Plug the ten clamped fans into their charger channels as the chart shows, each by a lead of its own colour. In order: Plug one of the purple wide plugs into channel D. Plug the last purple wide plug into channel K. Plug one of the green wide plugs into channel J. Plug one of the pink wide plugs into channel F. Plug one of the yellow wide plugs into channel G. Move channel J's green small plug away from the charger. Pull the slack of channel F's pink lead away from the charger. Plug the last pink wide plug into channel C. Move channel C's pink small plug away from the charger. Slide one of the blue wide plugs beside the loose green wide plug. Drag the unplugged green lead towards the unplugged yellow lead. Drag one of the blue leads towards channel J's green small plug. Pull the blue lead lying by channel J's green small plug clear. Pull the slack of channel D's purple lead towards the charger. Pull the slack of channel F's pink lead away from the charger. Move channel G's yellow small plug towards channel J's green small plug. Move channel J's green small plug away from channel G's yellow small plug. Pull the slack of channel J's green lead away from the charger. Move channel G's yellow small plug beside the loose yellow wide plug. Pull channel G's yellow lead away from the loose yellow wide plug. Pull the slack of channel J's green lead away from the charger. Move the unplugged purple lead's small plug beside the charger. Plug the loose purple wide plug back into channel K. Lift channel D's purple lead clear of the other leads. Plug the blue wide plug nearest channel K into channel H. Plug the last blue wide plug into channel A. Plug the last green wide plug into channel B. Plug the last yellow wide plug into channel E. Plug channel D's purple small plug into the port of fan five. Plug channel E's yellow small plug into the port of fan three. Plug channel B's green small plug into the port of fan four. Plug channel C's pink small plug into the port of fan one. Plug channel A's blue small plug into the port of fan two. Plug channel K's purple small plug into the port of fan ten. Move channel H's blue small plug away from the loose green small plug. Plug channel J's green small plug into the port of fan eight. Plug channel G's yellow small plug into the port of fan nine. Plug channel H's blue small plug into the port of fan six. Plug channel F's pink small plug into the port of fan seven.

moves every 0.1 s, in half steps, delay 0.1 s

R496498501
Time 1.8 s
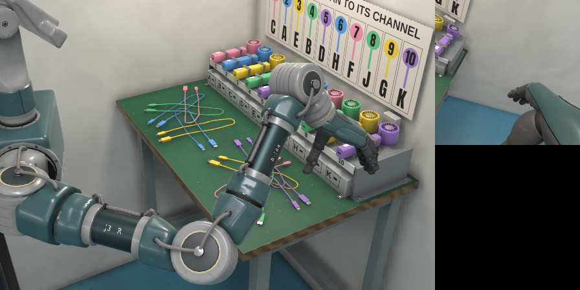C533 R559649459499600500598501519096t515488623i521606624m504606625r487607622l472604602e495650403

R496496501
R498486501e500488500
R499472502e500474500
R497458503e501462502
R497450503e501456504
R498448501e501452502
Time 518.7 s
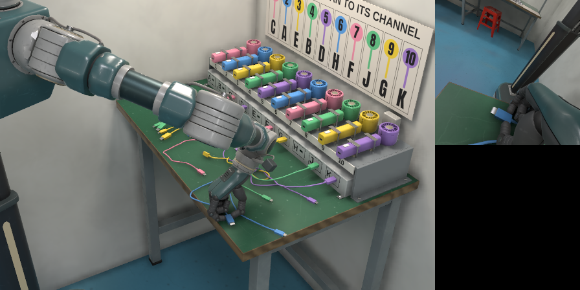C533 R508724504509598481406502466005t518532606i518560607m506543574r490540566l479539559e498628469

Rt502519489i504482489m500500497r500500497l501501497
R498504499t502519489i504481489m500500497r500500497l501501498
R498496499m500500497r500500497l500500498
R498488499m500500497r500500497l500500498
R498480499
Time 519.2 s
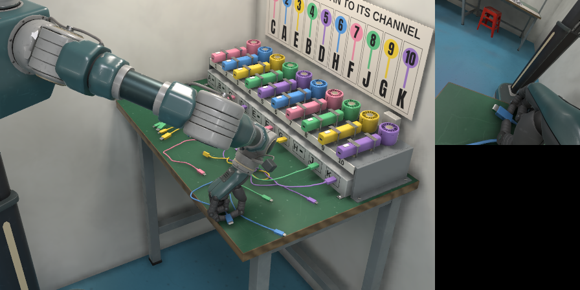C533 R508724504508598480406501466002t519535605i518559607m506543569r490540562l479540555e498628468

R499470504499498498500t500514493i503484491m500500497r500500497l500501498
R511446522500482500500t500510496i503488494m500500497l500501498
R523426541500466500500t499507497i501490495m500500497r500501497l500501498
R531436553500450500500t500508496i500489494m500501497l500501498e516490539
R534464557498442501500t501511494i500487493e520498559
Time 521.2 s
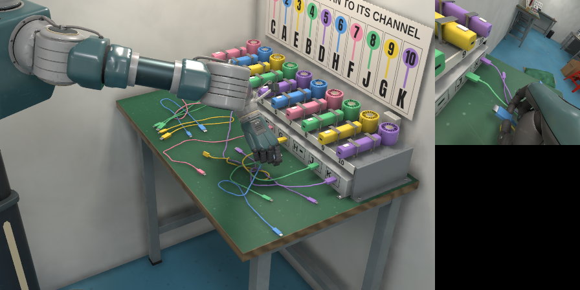C533 R540712552519598506545497411002t519535605i519559608m506545563r490543556l478542551e504626501

R509508510
Rt502516491i503482488
Rt501512494i502486492m500501499l500501499
Rt501508497i501490495r500500499
Rt501507497
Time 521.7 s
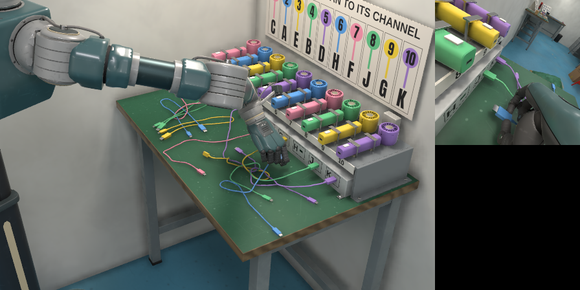C533 R543715555518598508549498413002t519535605i519559608m506545562r490543556l478542551e503628505

hold
R498500499i502491495m500500501r500500501l500499501
hold
hold
hold
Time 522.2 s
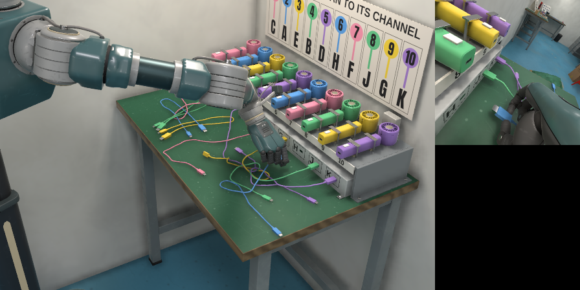C533 R543716555519598508549498413004t519534606i518559608m506546562r490543556l478542551e503628505

R489498499489496505500
R482498497481494512500
R478498496477494515500
R477500494477496515500
hold
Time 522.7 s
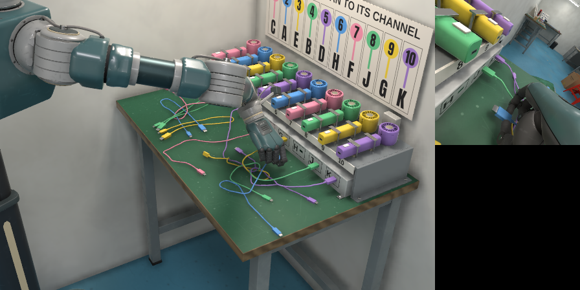C533 R541716555512599498552492415004t519534606i519559608m506546563r490543556l478542551e502628508

R491498498495498504500
R498498499498500501500
hold
hold
R514498510
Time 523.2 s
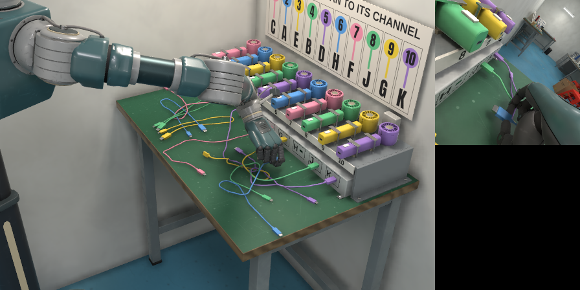C533 R539716554507599492553489416004t519534606i519559608m506546563r490543556l478542551e502629511

R531496520
R541496525500502500500
R541496525498502501500
R539498526498502501500
R537498526
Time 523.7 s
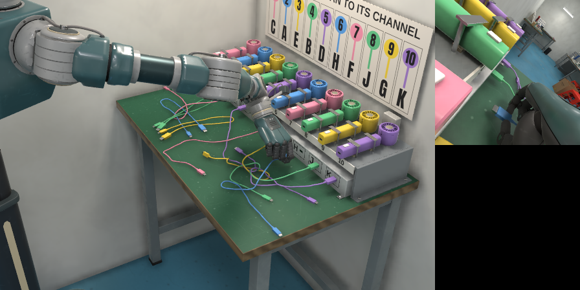C533 R547716558506599491552489416004t519534606i519559608m506546563r490543556l478542551e500630518

R529498519t501510495i501490494l501500500
R518496511t501512494i502488493
R509496503t501511495i502489494
R505498503t501509496i502491495
R501498504
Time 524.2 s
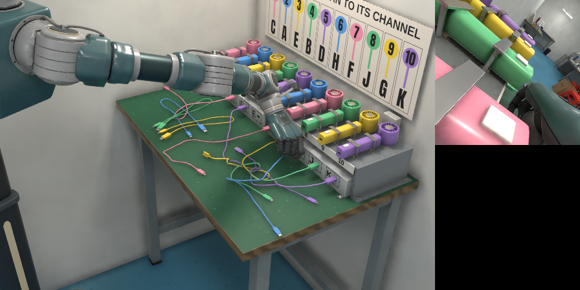C533 R554715563506599490552488415003t519534605i518559608m506546563r490543556l478542551e497632526

R501498504
hold
R502498501t501510496i502490495
R503498503t501512494i502488493
R503498503t502514493i502486492
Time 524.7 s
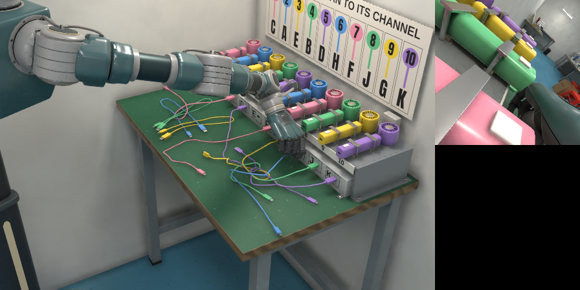C533 R555716563506599490552488415004t519534606i519559608m506546563r490543556l478542551e496633528

Rt503516492i503485491
Rt503517491i503483489
R500496506t503519489i502481487
hold
hold
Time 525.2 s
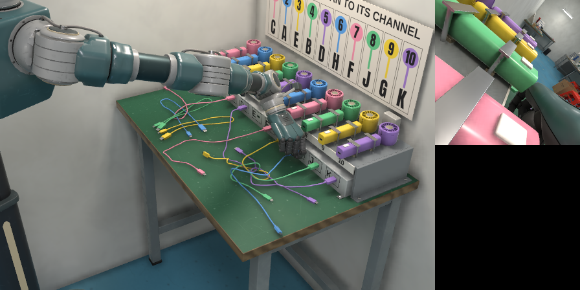C533 R555716563506599490552488415003t518535605i518560608m506546563r490543556l478542551e495633529

Rt503518490
hold
hold
hold
R501496502501500498500
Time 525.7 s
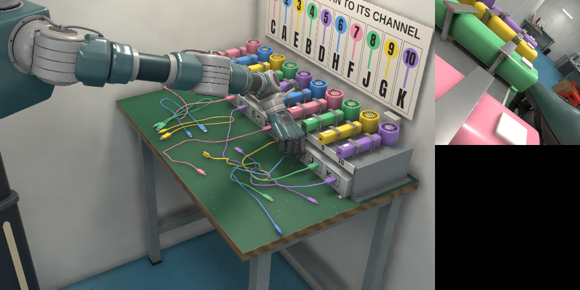C533 R555716563506599490552488415003t518535605i518559608m506546563r490543556l478542551e495633529

R501496504507500489500
R503496503513498479500
R503496503517496474500
R501496504517496474500
R501494504511496482500
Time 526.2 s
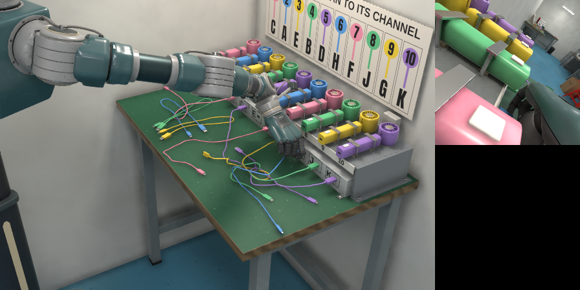C533 R556716563518598497551488415003t517535605i518560608m506546563r490543556l478542551e498632523

hold
hold
hold
hold
hold
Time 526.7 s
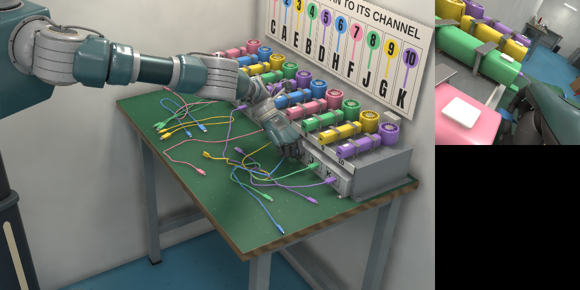C533 R556716564525597502552488415003t517535605i518560608m506546563r490543556l478542551e499631520

R502494508499500498500
R501494510497500497500
R502494508
R506494506
R509492508
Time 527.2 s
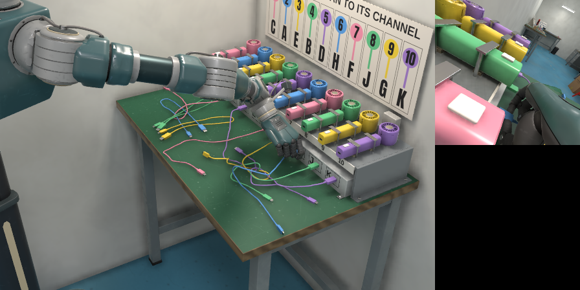C533 R556716564526597500551486415002t517535605i518560608m506546563r490543556l478542551e498632521

R507492510
hold
hold
R498494507
R492494502t506518489
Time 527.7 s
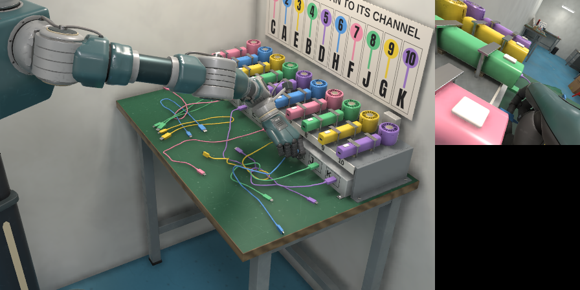C533 R557716564526597500551486415002t517535605i518560608m506546563r490543556l478542551e498632522

R482492495500500500500
R471492488497500503500
R456492480495500510500
R450492471494502514500
R448496468493502517500t501516492i504483490
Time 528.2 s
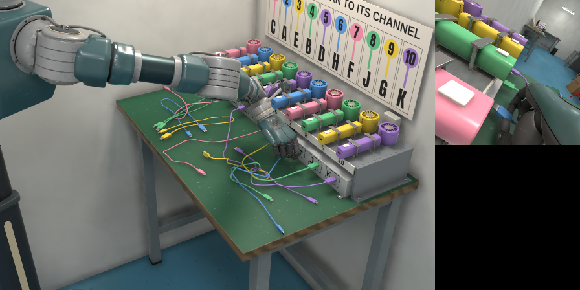C533 R552716562523597498552486416002t521535605i518559608m506546563r490543556l478542551e500630518

R449500469491502517500t501518490i504482488
R449498469491502517500
R450498473493504517500
R469498480495502512500t501516491i504483489
Rt500514493i503485491
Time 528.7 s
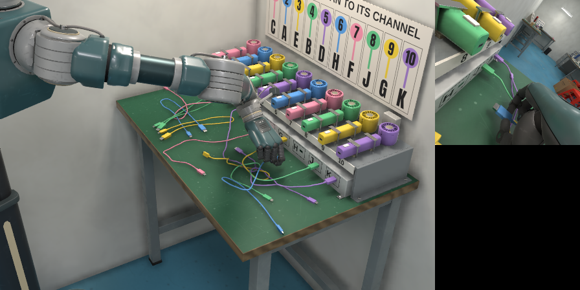C533 R539716554509599491552488415002t521535605i518559608m506546563r490543556l478542551e502629511

Rt499510495i502488493m500500499r499500499
R496498501t499507497i501491495
hold
hold
hold
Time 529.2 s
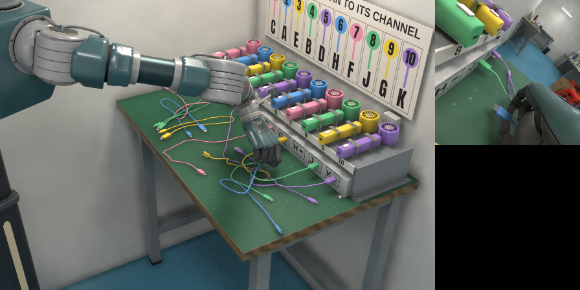C533 R537716553506599490552489415004t520534606i518559608m506546562r489543555l478542551e502629511

hold
hold
R500500500
R508508506508494498500
R514518510515488495500
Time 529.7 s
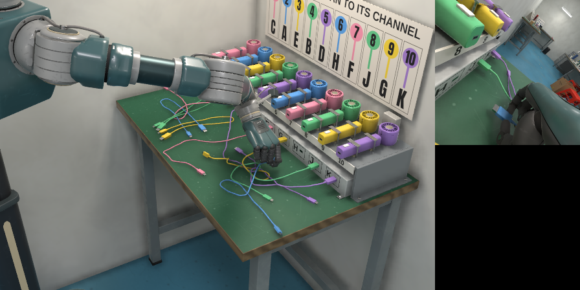C533 R537716553506599490552489415004t520534606i518559608m506546562r489543555l478542551e502629511

R511524507515488495500
R505524503
R499524502
R497520503
R498512501
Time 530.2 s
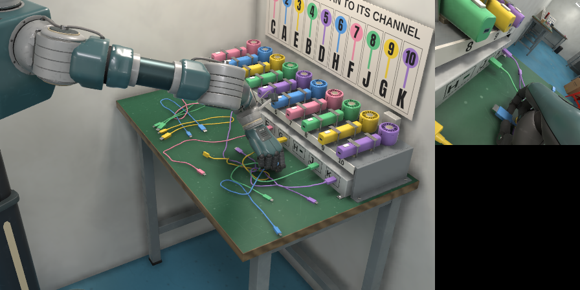C533 R540721555509600499557494418004t520534606i518559608m506546562r489543555l478542551e502631509

hold
hold
hold
hold
hold
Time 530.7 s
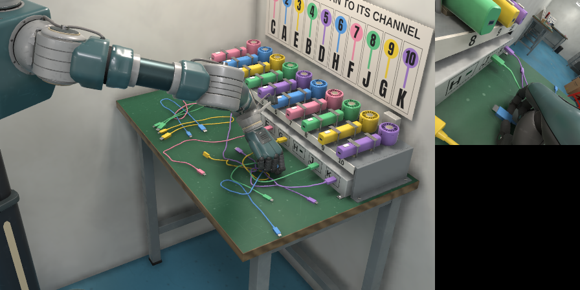C533 R540723555509600499557494418004t520534606i518559608m506546562r489543555l478542551e501632510

hold
Rt500505498i501496498
Rt500501500i500499500
Rt500499500i500501500
Rt500498500i500501499
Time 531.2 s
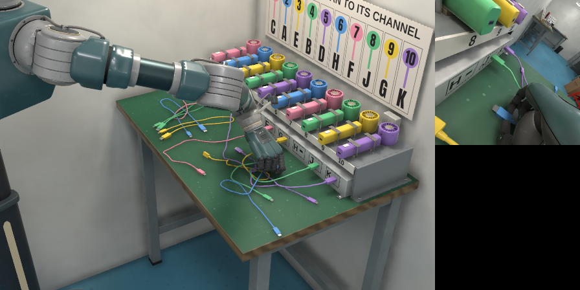C533 R540723555509600499557494418005t520533606i518560608m506546562r489543555l478542551e501632510

Rt500497501i500502500
Rt500497501i500502500
Rt500496500i499504500
Rt500495500i500503500
hold
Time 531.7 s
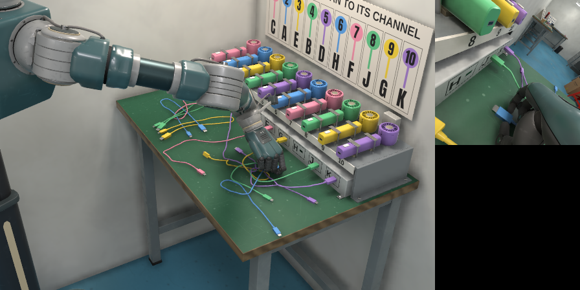C533 R540723555509600499557494418010t520530606i518563608m506546562r489543555l478542551e501632510

Rt500497500
hold
Rt500499500
R496498499505502496500t500500499
R496498499514506490500t500501500
R498498499521510485500t499502500m500499502r500499502l500499501
